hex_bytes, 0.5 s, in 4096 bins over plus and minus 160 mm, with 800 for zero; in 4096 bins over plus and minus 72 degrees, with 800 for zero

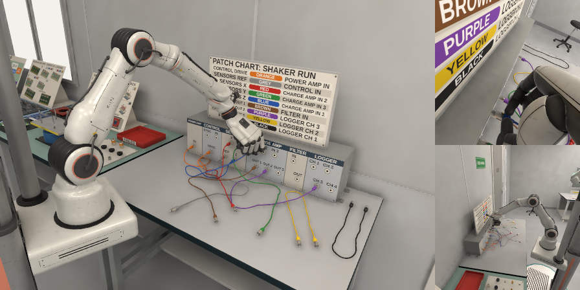R 151 589 1225, 7 96 28, 82 10 -56, 0, tips 24 53 154, 26 80 156, 10 64 88, -14 61 79, -31 59 72. Base. Camera 705, 1 41 91, 100 -3 0

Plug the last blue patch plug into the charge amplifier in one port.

8207FA807800800800FF680B8427D380F7C17D3800800800800800800800800800800800800
